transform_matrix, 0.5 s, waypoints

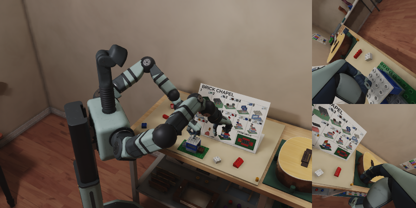R 513 -271 333, 0 0 -100, 100 8 -1, 45, tips 12 10 104, 19 68 105, 5 68 105, -8 34 55. L 505 -24 104, 4 4 -100, -63 78 1, 0, tips 19 -37 67, 15 -39 104, 5 -37 63, -8 -34 55. Base. Camera -155 -1275 1335, 27 77 -58, 94 -34 -2
right matrix: -0.084 0.996 -0.005 0.513 0.996 0.084 -0.005 -0.271 -0.004 -0.005 -1.000 0.333; gripper: 0.045; thumb: 0.012 0.010 0.104; index: 0.019 0.068 0.105; middle: 0.005 0.068 0.105; ring: -0.008 0.034 0.055
left matrix: -0.780 -0.625 0.035 0.505 -0.624 0.781 0.039 -0.024 -0.052 0.009 -0.999 0.104; gripper: 0.000; thumb: 0.019 -0.037 0.067; index: 0.015 -0.039 0.104; middle: 0.005 -0.037 0.063; ring: -0.008 -0.034 0.055
base: 0.000 0.000 0.000

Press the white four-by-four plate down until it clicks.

right matrix: -0.084 0.996 -0.005 0.513 0.996 0.084 -0.006 -0.271 -0.005 -0.006 -1.000 0.333; index: 0.019 0.069 0.105; middle: 0.005 0.069 0.105; ring: -0.008 0.033 0.054
left matrix: -0.780 -0.625 0.039 0.505 -0.623 0.781 0.047 -0.022 -0.060 0.012 -0.998 0.085; thumb: 0.019 -0.038 0.067; index: 0.014 -0.040 0.105; middle: 0.005 -0.036 0.063
